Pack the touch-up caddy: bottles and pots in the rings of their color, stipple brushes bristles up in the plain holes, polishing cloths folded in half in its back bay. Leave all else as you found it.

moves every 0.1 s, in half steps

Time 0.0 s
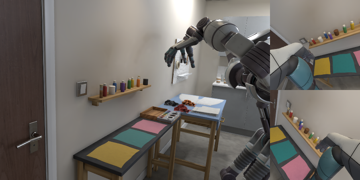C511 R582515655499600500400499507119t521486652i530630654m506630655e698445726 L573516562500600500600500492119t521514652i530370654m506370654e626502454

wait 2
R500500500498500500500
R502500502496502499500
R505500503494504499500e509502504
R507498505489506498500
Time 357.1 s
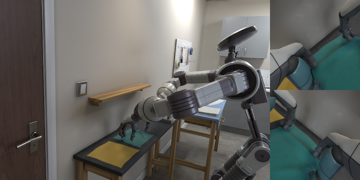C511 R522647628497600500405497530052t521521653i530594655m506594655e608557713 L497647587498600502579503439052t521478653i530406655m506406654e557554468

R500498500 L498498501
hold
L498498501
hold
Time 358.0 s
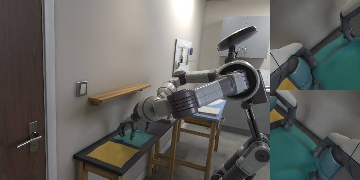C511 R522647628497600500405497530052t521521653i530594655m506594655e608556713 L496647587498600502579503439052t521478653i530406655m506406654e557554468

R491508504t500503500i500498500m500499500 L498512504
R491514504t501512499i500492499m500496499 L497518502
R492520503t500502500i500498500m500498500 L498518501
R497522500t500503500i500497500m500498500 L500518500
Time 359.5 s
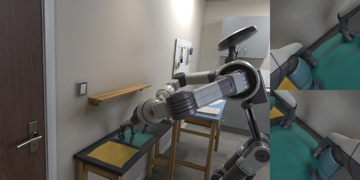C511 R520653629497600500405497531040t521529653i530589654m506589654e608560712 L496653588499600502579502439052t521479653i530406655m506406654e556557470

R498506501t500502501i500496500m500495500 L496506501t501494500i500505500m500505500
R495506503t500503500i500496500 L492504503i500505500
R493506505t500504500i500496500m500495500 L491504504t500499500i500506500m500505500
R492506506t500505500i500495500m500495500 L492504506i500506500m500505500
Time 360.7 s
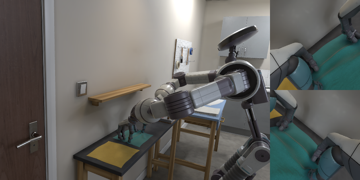C511 R517653631498600500405498530026t522526654i530572655m506571655e607559711 L492653590499600501579502439035t522482654i530428655m506424654e554557473

R489506505i500495500m500495500 L490504503i500506500m500505500
R490506507i500495500m500495500 L491504504i500506500m500505500
R490506507i500494500m500495500 L489504505i500507499m500505500
R490506507i500494500m500495500 L489504505i500507499m500505500
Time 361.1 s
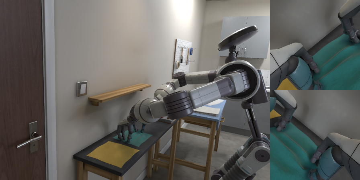C511 R515653631498600500405498530020t522525654i530566655m506565655e607559711 L491653591499600501579502439028t522482654i530436655m506430654e553557474

Ri500494499m500495499 L489504505m500505500
Rt500515498i500495498m500498499 L491506504m500505500
Rt501526494i499489495m500495497 L492506503m500505500
Rt502535491i499485493m501492496 Li500501500m500505500
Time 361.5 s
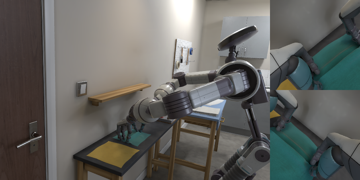C511 R515653632498600500405498531000t522539652i529558653m506560653e607559711 L490653591499600501579502439022t521480653i530439654m506436655e553558475

Rt502529491i499485493m501492496 Lt501486499i499504499m500502499
Ri500485493m501493497 Lt502475496i499512495m501505497
R498504501t502524491i499484493m500493497 Lt503466492i499518492m501508495
Rt502522492 Lt503469492i499515493m501509496
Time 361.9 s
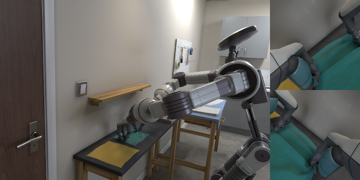C511 R515653632497600500405497531000t522545651i530556652m506558653e607559711 L490653591499600501579502439000t521460651i529447651m507443651e553558475

Rt503522492i499485493 Lm500507497
Rt503523492 Lt503479493m500504499
Lt503478493
Lt503477493
R498506501502500499500t503524491 Lt503477492
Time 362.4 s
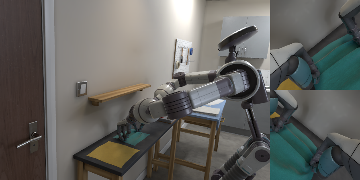C511 R515653632497600500405497531000t521545652i530556653m506557653e607559711 L490653591499600502579502439000t521458651i529446652m507447650e553558475

R498502501 L497498500
R500496500 L499494498
R501488502 L502486499
R503482500 L504480499
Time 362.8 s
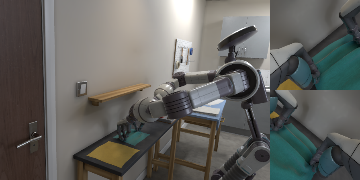C511 R515651632498600501405498531000t521547651i530557653m506554651e607559711 L490651591499600502579502439000t520458651i529446652m507447650e553557474

R503476500 L504476499
R503478498e498482504 L506476498
R502482499 L504480499
R500488497 L502486499
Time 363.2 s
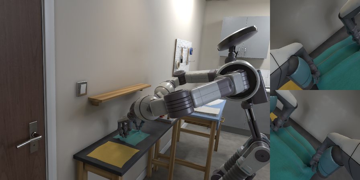C511 R515647632498600501405497531000t521547651i530557653m506554651e607556712 L491646591498600502579502439000t520458651i529446652m507447650e554556472

R500492500 Li499508494m500498499
Ri499488493m500501499
Lt503485495i501505496m500497501
Lt502494498i503502499m500496502
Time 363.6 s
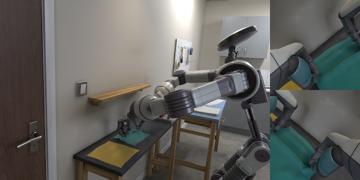C511 R515646632498600501405497530000t521550650i535557652m506557651e607555712 L491646591498600502579502439000t520455650i528441652m506443651e554555472

Rt502516494i495492495m500500499 L502500499t502500500i503500500m500496503
R502500496501500502500t501507497i495499498m500506501 L505500497501500502500t501504500i501494501m499491502
R506498491501500504500t500491501i497513502m499519504 L508500494502500503500t500511502i501482503m499484502
R509498489501500504500t500478503i501526503m499522503 L511502495503500505500t500516502i501478503m500479501
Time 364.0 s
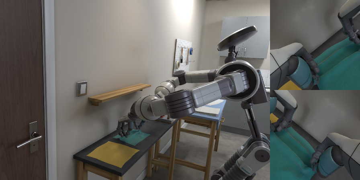C511 R516646630496600501405496530000t520548650i531565653m505569654e607555712 L492646590497600503579504439011t521461651i530430654m506430653e555555471

R509498489501500504500t500477503i500525502m500517501 L509500496503500505500i500477502e507496490
R507500490501500504500t500485502i499518501m500514501 L509500496502500503500t500508501i500486500m500487501
R507500490502500503500m500509500 L507500495502500503500
R507502493502500503500i499502500 L508502494502500503500i500498499
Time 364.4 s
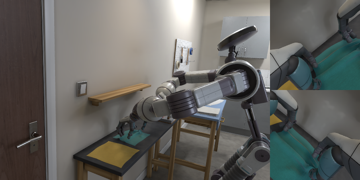C511 R517645628493600502405493530039t520528653i531588655m505586654e607556712 L493646589494600505579507439038t521472653i531412655m506414655e557555469

R507502493 L507500495502500503500m500498500
R508508494500500503500 L507506495502500503500t500499500i499501500
R508514494500500503500t500501500i500499499 L508514497
R507522495t501501500i499499499m501499500e499510496 L508522497501500502500
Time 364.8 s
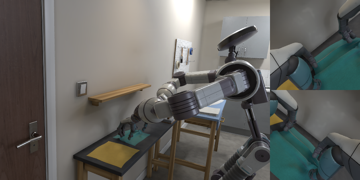C511 R519647627491600502405491530039t521528653i530587655m505588654e607558712 L495648588492600506579510439038t521472653i530413655m506413655e558556467

R503526498501500502500e497510492 L506522498
R503526498e498512494 L503524498
R503522498 L503522498
R505514497 L503512498
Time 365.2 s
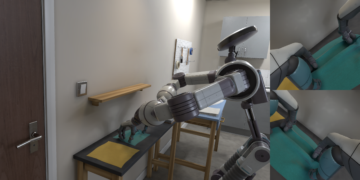C511 R519652627490599503405490530038t521529653i529587654m506587654e607560711 L495652588492599506579510439038t521471653i530413655m506413655e558558468

R509506496 L508504497
R514504492 L513504494
R520504490 L516504491t501501501
R527504486 L521504488
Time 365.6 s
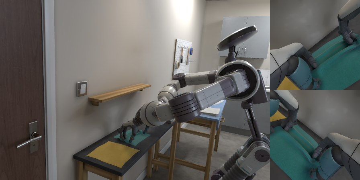C511 R522652625490599503405490530035t521532653i529587654m506587654e607562711 L498652587492599506579510439034t521467653i530413655m506413655e559558466

R530502484t500497501e500502500 L524502485
R533502481t500496501e499502498 L526502484t501505501
R533502481t500495501e499504498 L526502484t501507501
R532504482e500506497 L526504484t501507501
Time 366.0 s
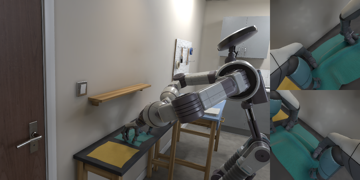C511 R529652622490599503405490531035t521532653i529587654m506587654e607562711 L503652584492599506579510439034t522468653i530413655m506413655e562557463

R529504482t500495501 L524504485t501507501
R524502485t500494501 L521504488t501508501
R519502489t500494501 L517504490t500507501
R513500494t500493501 L513500494t500508501
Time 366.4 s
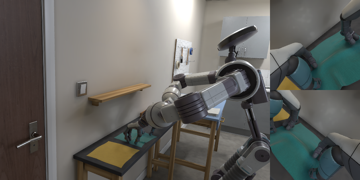C511 R533652619490599503405490530036t521531653i529587654m506587654e608563710 L507652582492599506579510439035t522469653i530413655m506413655e564556460

R507494495 L507494495t500508501
R498488501t500494501 L497488500
R487482506t500498500 L491482504
R476478515t500503499e496476505 L481478511t500497500
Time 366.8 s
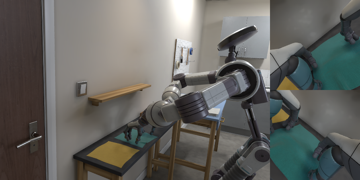C511 R532650620490599503405490530041t521525654i529587654m506587654e608563711 L506649582492599506579510439042t522476654i530413655m506413655e565555460

R468478520t500504499 L474478516t500495500
R474484516499500498500 L479486512
Rt500502500 L489494505
hold
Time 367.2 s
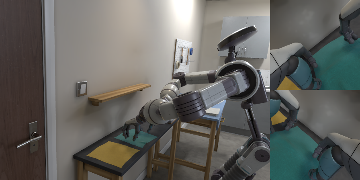C511 R528647622491600502405491530038t521529653i529587654m506587654e607559712 L502647584492599506579510439038t522471654i530413655m506413655e563555461

hold
hold
hold
R491504509 L491506509
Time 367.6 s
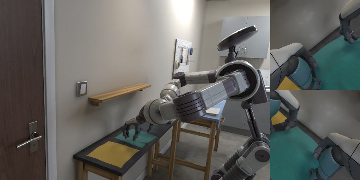C511 R528647622491600502405491530037t521529653i529587654m506587654e607559712 L503647584492599506579510439038t522471654i530413655m506413655e563555461

R484508516501500502500 L483510517e482502520
R484512519 L481512521
R488514514 L483512517
R493520510 L491518511
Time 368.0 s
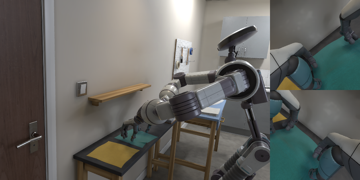C511 R525649626490599503405490530037t521529653i529587654m506587654e608560712 L499650588492600506579510439038t522471654i530413655m506413655e560556465

R495520506 L493520505
R497518502e499506498 L496516501
R498512501 L497510502
R497506502 L496506505t499500499
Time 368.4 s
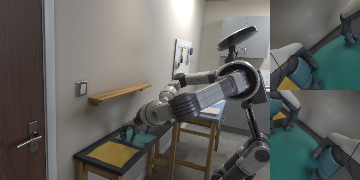C511 R524652626490599503405490530037t521530653i529587654m506587654e608561712 L498652588492599506579510439038t522472654i530413655m506413655e559558467

R493504505 L493506505
R490504507 L491506504t500498499
R489504508 L489504505
R487504509 L486504508t500495500
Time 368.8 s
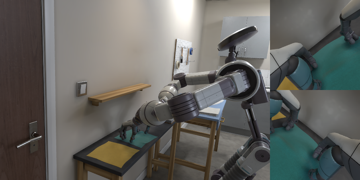C511 R523652627491600503405490530039t522527653i529587654m506587654e608561712 L497652589492600506579510439040t521474653i530413655m506413655e558558468

R486504508 L486504508
R485504510t499503499 L484504509t500494500
R485504510 L484506509t500493499
R484504512t499503500e499494498 L481506508t501492499
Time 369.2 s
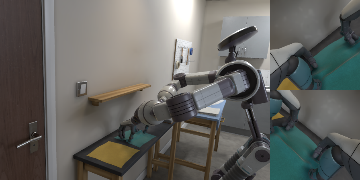C511 R520652629491600503405490530038t521529653i529587654m506587654e608561712 L495652591493600506579509439040t521474654i530413655m506413655e557559470

R484504509 L481506508
R487504506 L486504508t501493499
L495504503
hold
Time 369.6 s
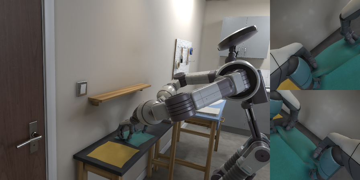C511 R519652630491600503405490530038t521529653i529587654m506587654e608560712 L493652592492600506579510439035t521468653i530413655m506413655e556559472

L497504500501500502500t500497499
Lt500498499
Rt501504499m500499500 Lt500497500i500503500m500502500
R504504499t501506499i500496500m500496500 L502504496i500506500m500505500
R511506495t501506500 L510504493m500505500
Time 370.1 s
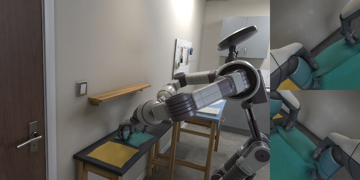C511 R519652630491600503405490530033t521532653i529585654m506584654e608560712 L493652592492599506579510439029t521466653i530417655m506416655e556559471

R514504492500500500500m500496500 L513504491500500500500t500495499i500505499m500502499
R515504490t501500500m499500500 L515504490t501487497i500510497m500505498
R516504488500500497500t501507498i500494499m500497499 L516504488499500498500t502484496i500512496m500506498
R520504486499500496500t502514496i500488497m500494498 L519502489498500497500t501488497i500508498m500505499
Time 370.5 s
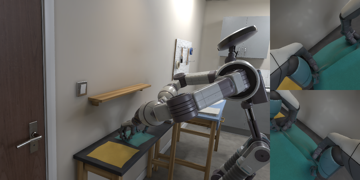C511 R522653628492600503405491530021t522540652i529580654m506581654e608561712 L496653589493600506579509439006t523452650i530428652m506422653e557559469

R516502488499500496500t502515496i500488497e497496500 L516500491497500495500t500497500
R514502492499500496500t501510497i500493498m500495499e497494500 L513500494497500495500t499504502i500498502m500500501
R508500494498500494500t500501500i500499500m500497500e497494500 L507500495497500495500t499506502
R505504497497500492500t499495503i500503502m500499501e500496500 L503502498497500495500t500505502i500498501
